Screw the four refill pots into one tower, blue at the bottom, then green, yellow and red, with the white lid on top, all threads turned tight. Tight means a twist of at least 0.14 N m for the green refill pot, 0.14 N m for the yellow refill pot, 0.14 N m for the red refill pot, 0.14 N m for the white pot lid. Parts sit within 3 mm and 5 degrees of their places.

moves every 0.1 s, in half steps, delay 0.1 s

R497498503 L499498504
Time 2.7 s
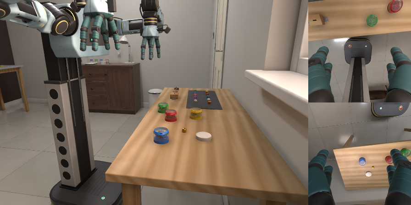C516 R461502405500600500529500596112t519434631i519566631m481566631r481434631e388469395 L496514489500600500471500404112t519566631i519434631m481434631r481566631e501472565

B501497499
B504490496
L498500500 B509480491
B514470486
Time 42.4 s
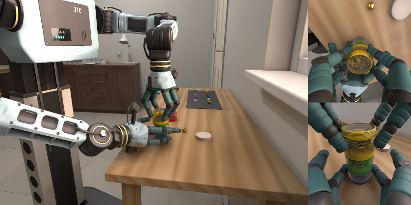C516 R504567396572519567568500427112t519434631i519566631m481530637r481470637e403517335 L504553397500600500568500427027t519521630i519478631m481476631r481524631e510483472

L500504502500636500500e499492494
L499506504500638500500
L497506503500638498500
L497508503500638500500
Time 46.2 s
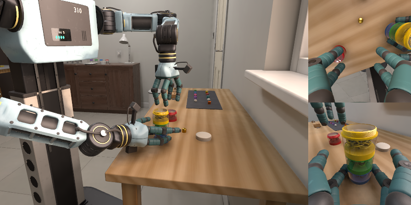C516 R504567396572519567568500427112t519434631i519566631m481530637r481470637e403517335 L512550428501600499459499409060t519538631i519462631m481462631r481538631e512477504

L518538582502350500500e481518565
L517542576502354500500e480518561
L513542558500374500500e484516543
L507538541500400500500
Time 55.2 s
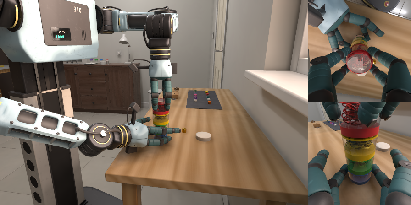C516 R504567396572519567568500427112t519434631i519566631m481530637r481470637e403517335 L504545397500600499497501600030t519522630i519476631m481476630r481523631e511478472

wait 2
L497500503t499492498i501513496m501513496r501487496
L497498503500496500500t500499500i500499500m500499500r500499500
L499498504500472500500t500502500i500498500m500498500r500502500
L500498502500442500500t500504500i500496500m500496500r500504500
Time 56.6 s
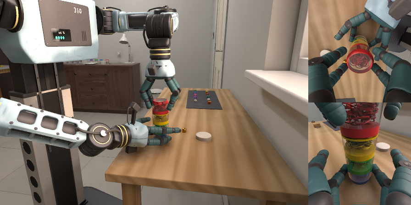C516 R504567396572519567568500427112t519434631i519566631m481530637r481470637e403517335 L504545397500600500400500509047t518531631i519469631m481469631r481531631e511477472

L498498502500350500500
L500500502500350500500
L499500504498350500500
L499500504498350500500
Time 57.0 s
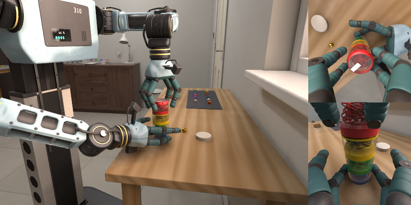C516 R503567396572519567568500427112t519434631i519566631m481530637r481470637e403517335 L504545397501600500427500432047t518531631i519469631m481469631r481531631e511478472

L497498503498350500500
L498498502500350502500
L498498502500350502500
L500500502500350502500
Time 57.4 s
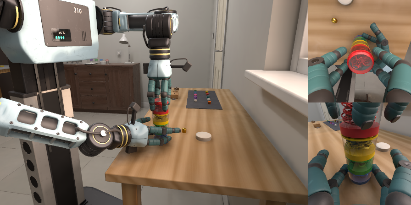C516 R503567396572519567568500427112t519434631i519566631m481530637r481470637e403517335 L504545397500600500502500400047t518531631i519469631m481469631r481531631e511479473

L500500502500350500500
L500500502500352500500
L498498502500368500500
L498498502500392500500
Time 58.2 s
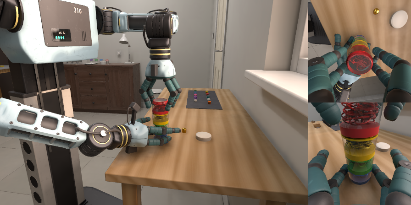C516 R503567396572519567568500427112t519434631i519566631m481530637r481470637e403517335 L504545397500600500591500459047t518531631i519469631m481469631r481531631e511480473

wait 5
L499500504
hold
hold
hold
L498498502
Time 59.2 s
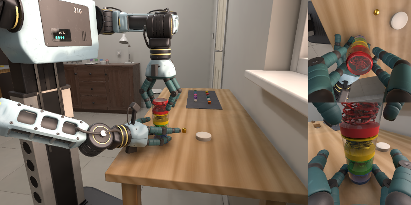C516 R503567396572519567568500427112t519434631i519566631m481530637r481470637e403517335 L504545397500600500591500459047t518531631i519469631m481469631r481531631e511480473

hold
Lt500496500i500505500m500504500r500495500
hold
Lt500496500m500505500r500495500
Lt500496500i500505500m500504500r500495500
Lt500496500i500505500m500501500r500499500
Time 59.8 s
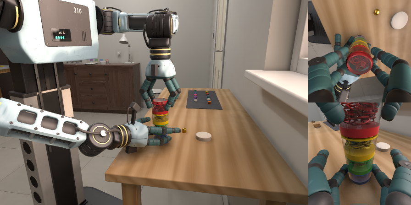C516 R503567396572519567568500427112t519434631i519566631m481530637r481470637e403517335 L504545397500600500591500459038t518527631i519473631m481472631r481527631e511480473

Lt500496500m500499500r500500499
Lt500496500i500505500r500500499
Lt500497500i500505499m500506499r500493499
Lt500490497i500518494m500519495r500480495
Lt500484494i500526489m500527491r500472490
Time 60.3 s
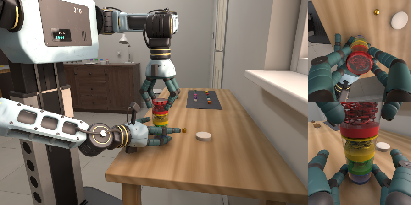C516 R503567396572519567568500427112t519434631i519566631m481530637r481470637e403517335 L504545397500600500591500459031t518523631i519476631m481473631r481526631e511480473

L500500502498514500500i500525490m500525492r500474491
L500500502500538500500
L500502502500572498500i500525490m500525491r500474490e499496496
L498502502500602498500r500473490
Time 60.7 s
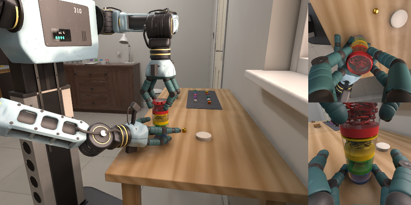C516 R504567396572519567568500427112t519434631i519566631m481530637r481470637e403517335 L504545397500600500586500449027t519521630i519478630m481475631r481525631e511480473

L498504502500624498500t500485494i500527488m500527489r500471488
L498504502500634500500t500482493i500530486m500530487r500468486
L500506502500638500500t500481492i500533484m500533485r500466484
L499506504500638500500
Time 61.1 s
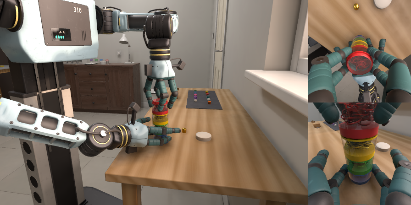C516 R503567396572519567568500427112t519434631i519566631m481530637r481470637e403517335 L504545397500600500536500407026t519521629i519478630m481475630r481525631e511479472

L499508504500638498500r500465484
L497508503500638498500
L497508503500640498500
L499510504500640500500
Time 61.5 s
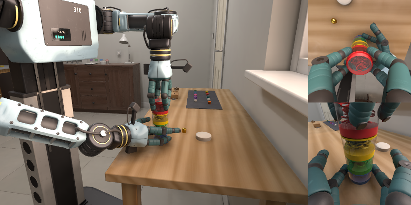C516 R503567396572519567568500427112t519434631i519566631m481530637r481470637e403517335 L504546397500600500461500408025t520520629i519479630m481476630r481525631e511479472

L499510504500640500500
L499510504500638500500
L499510504500638498500e500496500
L499510504500638498500
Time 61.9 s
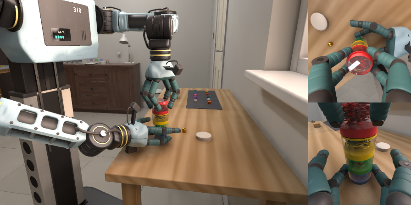C516 R503567396572519567568500427112t519434631i519566631m481530637r481470637e403517335 L504546397500600499408500461025t520520629i519479630m481476630r481524631e511479472

L499510504500638498500
L499510504502640500500
L499510504502632500500
L499510504502622500500
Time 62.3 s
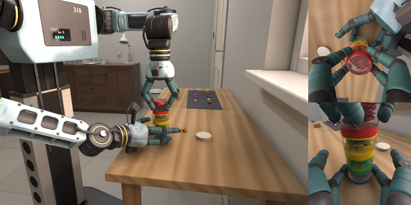C516 R503567396572519567568500427112t519434631i519566631m481530637r481470637e403517335 L504546397501600499407501537025t520520629i519479630m481476630r481524631e511478472

L499508504500602500500
L499508504500580500500
L499508504500556500500
hold
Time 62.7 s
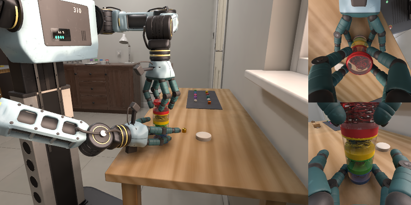C516 R504567396572519567568500427112t519434631i519566631m481530637r481470637e403517335 L504546397500600499440501580025t520520629i519479630m481476630r481525631e511478472

Lt498483494i501533484m501532486r501465484
Li501533484m501532486r501465484
Li501533484m501532486r501465484
Li501532484m501532486r501465484
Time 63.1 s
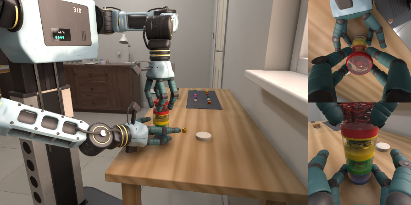C516 R504567396572519567568500427112t519434631i519566631m481530637r481470637e403517335 L504546397500600499448501585026t519520629i519479630m481476630r481525631e511478472

Lt499486495i501525489m501525490r501473489
L500502502t500495499i500509498m500509498r500490498
L498492502500496500500t500501500i500499500m500499500r500501500
L498470502498478500500t500503500i500497500m500497500r500503500
L500448502498450500500t500505500i500496500m500495500r500505500
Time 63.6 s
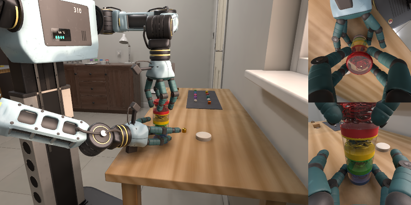C516 R504567396572519567568500427112t519434631i519566631m481530637r481470637e403517335 L504545397500600499446500584030t520522630i519476631m481473631r481527631e511478472

L505430503498414500500t499516501i500484500m500486500r500514500
L515428506500382500500t499516501i500484500m500486500
L539444507500362502500t499511501i500489500m500492500r500508500
L564464509500354502500m500498500e501478506
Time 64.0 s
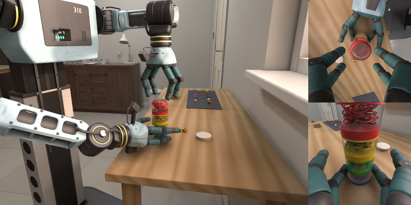C516 R503567396572519567568500427112t519434631i519566631m481530637r481470637e403517335 L506534397501600499409501542060t519538631i519462631m481461631r481539631e511473474

L582490511500350502500
L590514512500350500500
L585534513500350500500
L581548513500350500500
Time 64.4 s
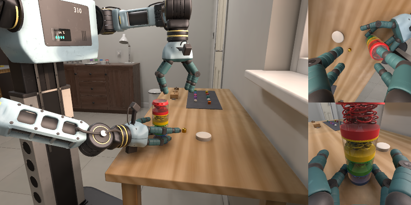C516 R504567396572519567568500427112t519434631i519566631m481530637r481470637e403517335 L520535398500600499408500461061t519539631i519462631m481461631r481539631e511472475

L575560511500350500500
L570566510500350500500
L559576510500350500500
L552580508498350498500
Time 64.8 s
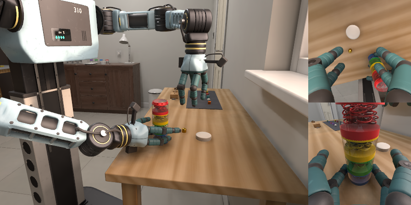C516 R504567396572519567568500427112t519434631i519566631m481530637r481470637e403517335 L532545400499600500468500405061t519539631i519462631m481461631r481539631e511478473

L541588507500352498500
L534588506500356498500
L520578503500374498500
L510562502498400498500
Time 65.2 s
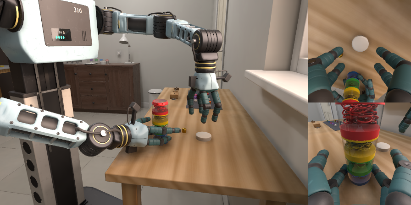C516 R504567396572519567568500427112t519434631i519566631m481530637r481470637e403517335 L538559400499600500546500411061t519539631i519462631m481461631r481539631e509485469

L502538500498438498500
L500518502
L500504502500488500500
hold
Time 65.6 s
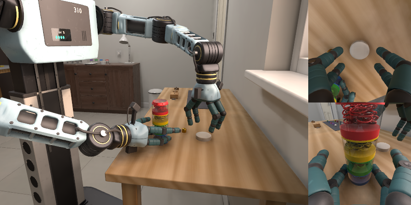C516 R503567396572519567568500427112t519434631i519566631m481530637r481470637e403517335 L539563400500600500568499427061t519539631i519462631m481461631r481539631e508487468

hold
hold
L497516503t500495500i500505500m500505500r500495500
L497534503
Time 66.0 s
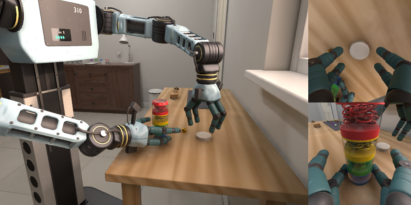C516 R504567396572519567568500427112t519434631i519566631m481530637r481470637e403517335 L539564400500600500569500428060t519538631i519462631m481462631r481538631e508487468

L497550503t500495500i500505500m500505500r500495500
L500550502t500495500i500505500m500505500r500495500
L500538502t500495500i500505500m500505500r500495500
Lt500495500i500505500m500505500r500495500
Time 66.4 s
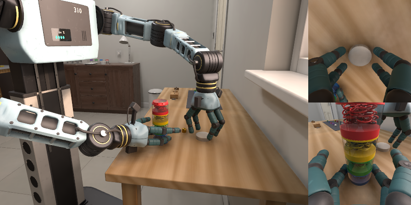C516 R504567396572519567568500427112t519434631i519566631m481530637r481470637e403517335 L539572400500600500569500427047t519531631i519468631m481468631r481532631e506492466

L498506502t500495500i500505500m500505500r500495500
Lt500495500i500505500m500505500r500495500
Lt500495500i500505500m500505500r500495500
Lt500495500i500505500m500505500r500495500
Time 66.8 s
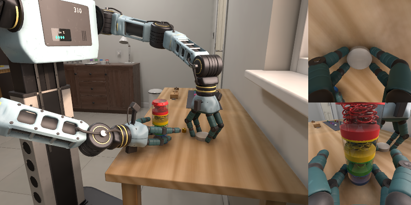C516 R503567396572519567568500427112t519434631i519566631m481530637r481470637e403517335 L539573400500600500569500427036t519525631i519473631m481473631r481527631e506492465

Lt500501500i500505500m500505500r500495500
L500496502500498500500t500499500i500501500m500501500r500499500
L500482502500482500500t500493498i500510497m500510497r500490497
L498462502500462500500t500485496i500518494m500519494r500480494
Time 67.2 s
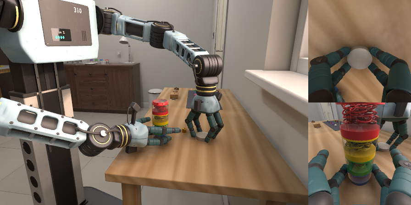C516 R504567396572519567568500427112t519434631i519566631m481530637r481470637e403517335 L539572400500600500570500429034t519525631i519475631m481474631r481525631e506492465

L493434503500432500500i500519494r500481494
L485410501500410500500t500487496i500519494m500519494r500481494
L469392499500394500500t500486495i500522492m500522492r500479492e518440529
L453382497500386500500t500485495i500524491m500524491r500476491e516434528
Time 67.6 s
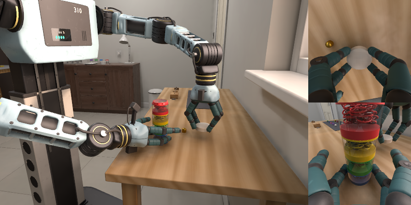C516 R504567396572519567568500427112t519434631i519566631m481530637r481470637e403517335 L537560400501600500594499465030t519522630i519476631m481476631r481523631e509485469

L435384495500384500500t499484494i500526490m500525490r500475490e513434524
L419390494500384502500t499485495
L403402492500384502500
L394414490500384502500
